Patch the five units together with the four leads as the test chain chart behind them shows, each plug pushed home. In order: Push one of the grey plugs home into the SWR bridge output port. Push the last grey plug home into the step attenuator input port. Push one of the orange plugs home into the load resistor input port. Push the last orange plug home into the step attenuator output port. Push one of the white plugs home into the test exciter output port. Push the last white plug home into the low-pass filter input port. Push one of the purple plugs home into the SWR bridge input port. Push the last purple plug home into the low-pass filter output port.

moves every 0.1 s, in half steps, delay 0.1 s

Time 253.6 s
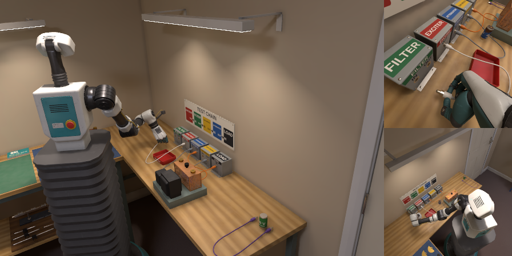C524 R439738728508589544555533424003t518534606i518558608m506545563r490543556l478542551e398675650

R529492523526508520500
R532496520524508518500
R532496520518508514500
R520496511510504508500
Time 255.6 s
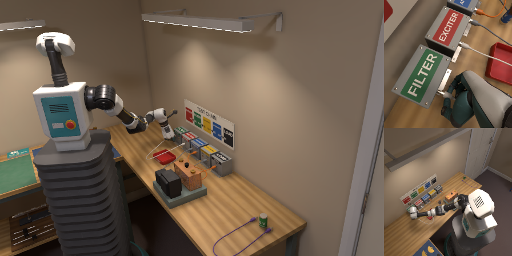C524 R451737737498578563542557430003t518534606i518558608m506545563r490543556l478542551e409671652

Rt501509496i502489494
Rt502511495i502488493
Rt502512494i503487492
R505492503500502500500t503520489i504481487m500500501
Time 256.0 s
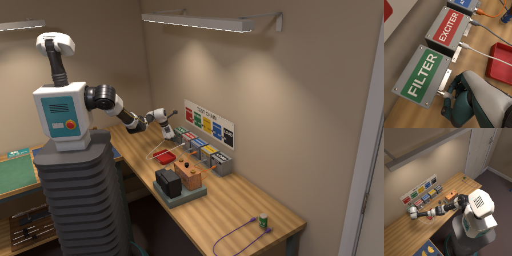C524 R451737737499578563542557430002t517534606i518558608m506545563r490543556l478542551e409671652

R510490508499506502500t504523485i505478483
R515488510497508505500t504524485i505477483
R518486512497510505500
R520484513499508504500m500500499
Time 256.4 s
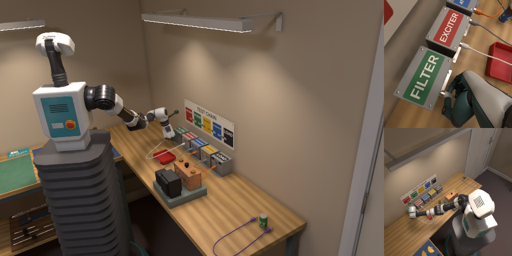C524 R452737738499579561537557427001t517536605i519558607m506545563r490543556l478542551e409668656

R523484515499508502500i505476483
R520484513
R513482511502500499500
R511482509503496497500
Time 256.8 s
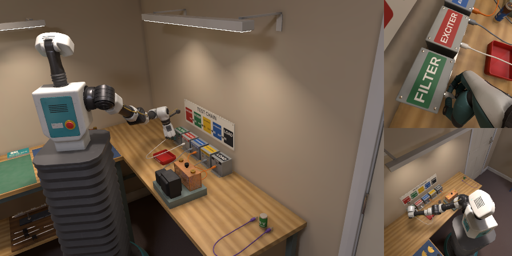C524 R453737739500580560532556424000t515536605i518558608m506545562r490543556l478542551e409661661

hold
hold
R505490503506492492500
R499496496508484490500t504518489i504480488
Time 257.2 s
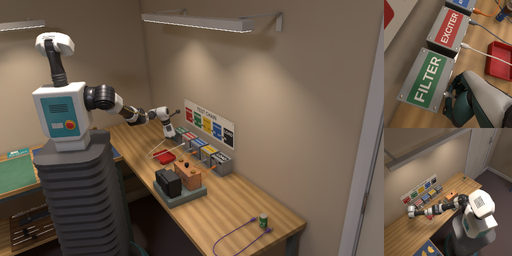C524 R453737739499580560534557425000t515536605i518559608m506545562r490543556l478542551e409662661

R499496496506486492500t501506497i501492497
Rt499499500i500501500
Rt499497501i500503500
Rt499496500i500504499
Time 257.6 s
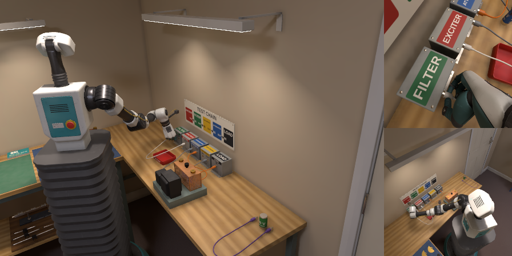C524 R453737739499578563541558429003t516534606i518560608m506545562r490543556l478542551e409668655

Rt500494500i499506499m500499505r500500503l500499504
Rt501496500m500498507r500499504l500499503
Rt502498500i500502500m500499508r500498507l501498506
R496496495m500500506r500499504l500499503
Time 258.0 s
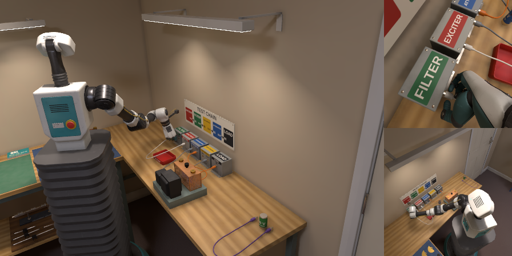C524 R453737739499578563541558429011t516529606i517566607m506543568r490542559l478541554e410668655

R487496491i500499500m500500505r500500504l500500503
R480496487m500500503r500500502l500500502
R473496485r500500502
R475496486r500500502
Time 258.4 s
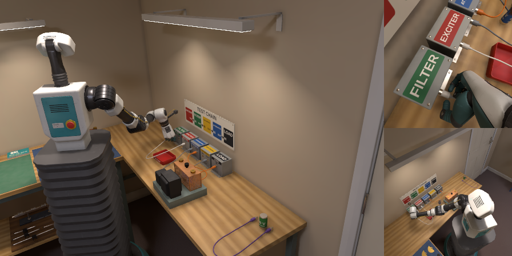C524 R451737737499578563541558429011t517529606i517565608m506543574r490541564l478540558e409670653

R483496490r500500502l501500501
Rr500499501
R497496497
hold
Rl500499501
R499494498
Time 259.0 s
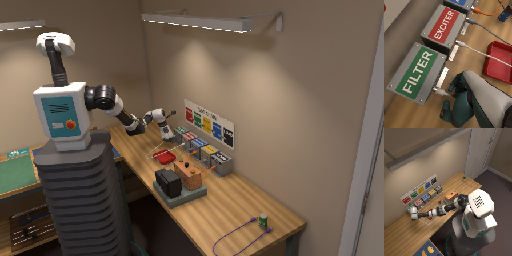C524 R448737736498578563541558429011t517529606i517565608m506543574r490540566l479539559e408673650

R501494498
R503494497t500505500i500495500
hold
hold
Ri500495500
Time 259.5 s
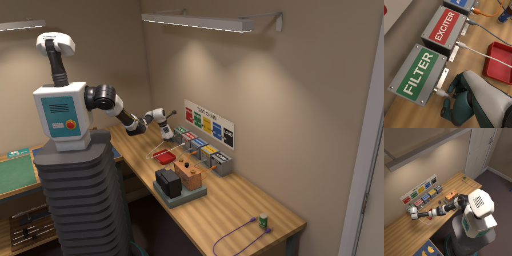C524 R449736736498578563541558429005t517533606i518562608m506543574r490540566l479539560e408673650

Ri500495500
Rt500497500i500495500
Rt500496500i501495500
Ri501495500
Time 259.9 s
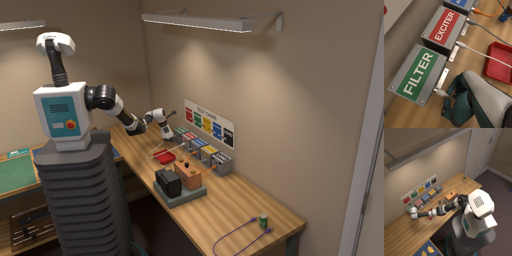C524 R449736736499578563541558429003t517532606i518557608m506543574r490540566l479539560e408673650

Rt500502500i500498499
Rt501508498i501495496m500500498r500501498l500501498
Rt502513495i502491493m500500497r500500497l501500497
Rt502514493i503488492m500500497l501500497
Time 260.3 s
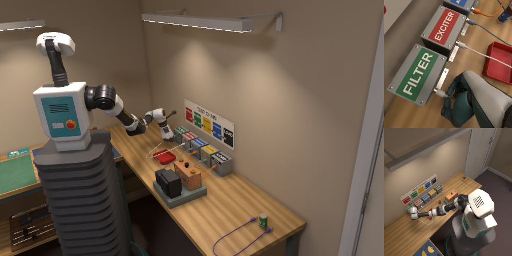C524 R449737736499578563541558429000t518535605i519553607m506543573r490540565l479539559e408673650

Ri502489493m500500497r500500497l501501497
Rt501512494i502488493m500500497r500500497l501500497
Rm500500497l500500498
Ri503487492m500500497r500500497l500500498
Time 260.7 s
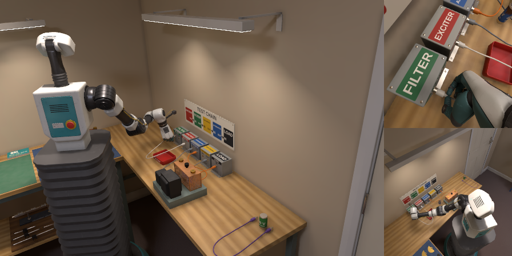C524 R449737736498578563541558429000t518537605i519554607m506543569r491540561l479540555e408673650

Rt502512494m500500497l500500498
hold
Rt502513493i503486491m500500497r499501498l500501498
R500496500
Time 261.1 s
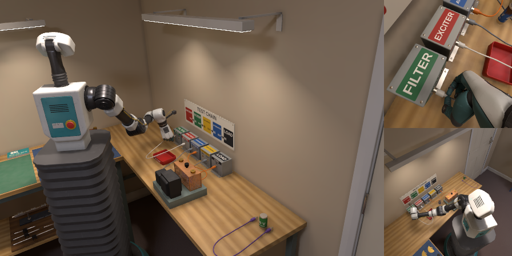C524 R449736736499578563541558429000t518538605i519553608m506543566r491540558l479539553e408673650

R502496501
R507496502500502500500m500501499r500501499l500501499
R512494505498504501500
R517492508499506502500
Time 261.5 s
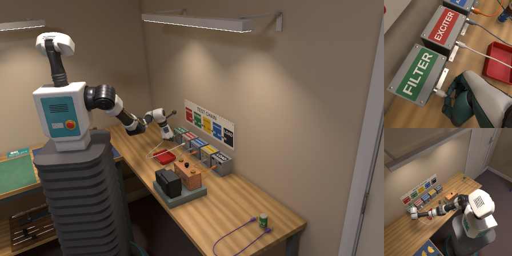C524 R449737736499578562541558429000t517538605i519553608m506544563r490541557l478541551e408673650

R522488511499508504500t502513493r500502499l500501500
R524486512499508504500
R526484514
R523484515500502500500
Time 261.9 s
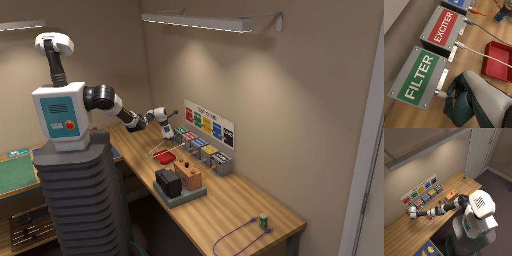C524 R450736736499579561536557426000t514538605i519554609m506544563r490543556l478542551e409669654

hold
hold
hold
R517490508503498495500
R509494504504494493500
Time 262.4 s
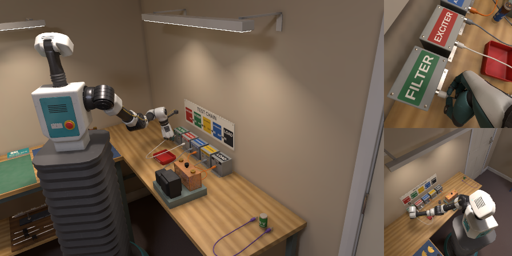C524 R450736736498580560534557425000t514539605i519555609m506544563r490543556l478542551e409668655

R502496499506492492500
R495500497504490493500
R493500496503492495500
R493498496m500501500
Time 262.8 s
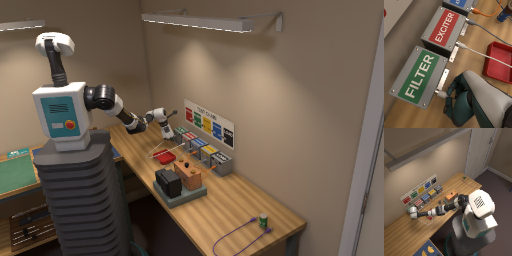C524 R450736736499578563540558429000t515538605i519554609m506544563r490543556l478542551e409672651

R495498495t503508495i502491493m500500502r500499502l500499501
Rt502498499i500503497m500499507r500499504l501497503
Rt501491502i499511499m500498509r500496507l501498505
Rt500489502i498513500m500500505r500498508
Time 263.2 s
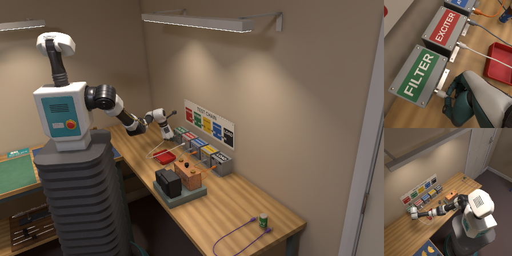C524 R450737736499578563542558430000t517537606i519554608m506545564r490543557l478541552e409673650

Rm500500502l500500503
Rt500497499m500500502
Rt500500499i500501500m500500504l500500502
Ri500499500m500500503
